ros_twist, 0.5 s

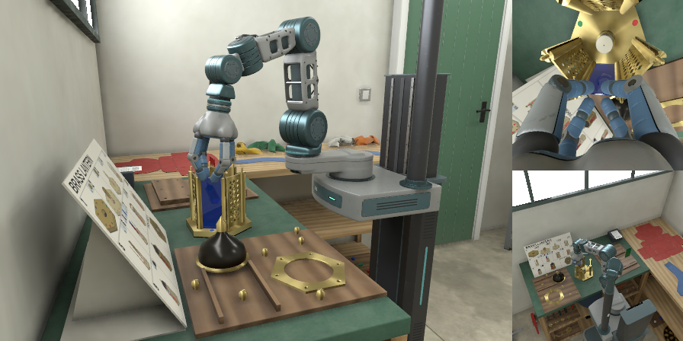R 543 123 166, 17 4 -98, -34 94 -3, 22, tips 0 -21 157, 21 0 157, 0 20 157, -21 0 158. Base. Camera 693 1013 394, -28 -93 -24, -96 30 -1

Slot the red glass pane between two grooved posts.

twist: {linear: {x: -0.019, y: -0.096, z: 0.094}, angular: {x: 0.04, y: 0.03, z: -0.30}}
gripper: {position: 0.025}
thumb: {thumb_x: 0.000, thumb_y: 0.000, thumb_z: 0.000}
index: {index_x: 0.000, index_y: 0.000, index_z: 0.000}
middle: {middle_x: 0.000, middle_y: 0.000, middle_z: 0.000}
ring: {ring_x: 0.000, ring_y: 0.000, ring_z: 0.000}
cmd_vel: {linear: {x: 0.000, y: 0.000}, angular: {z: 0.000}}
